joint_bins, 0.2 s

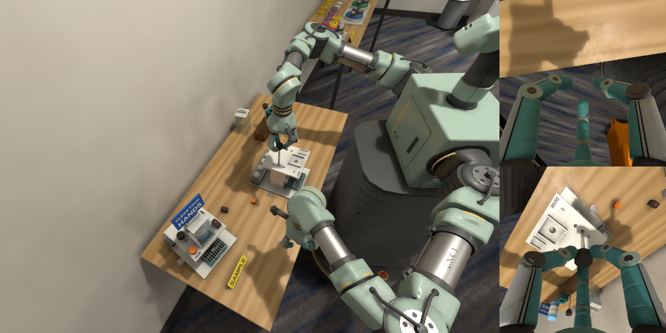R joints 109 16 -96 94 -106 105 -128, 484 -20 266, 2 2 -100, 99 -16 1, 20, tips 0 -17 146, 16 9 146, -16 10 146. L joints 90 57 -92 120 -125 107 -61, 419 274 140, 0 0 -100, 0 -100 0, 34, tips 0 25 147, 22 -12 147, -22 -13 147. Torso joints 306. Base. Camera 494 548 884, 11 -60 -79, -99 -9 -7

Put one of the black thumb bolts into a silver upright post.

114 129 126 134 118 120 137 9 128 128 128 128 128 128 128 128 128 128 128 128 128 128 128 128 61 128 128 128 128 128 128 128 128 128 128 128 128 128
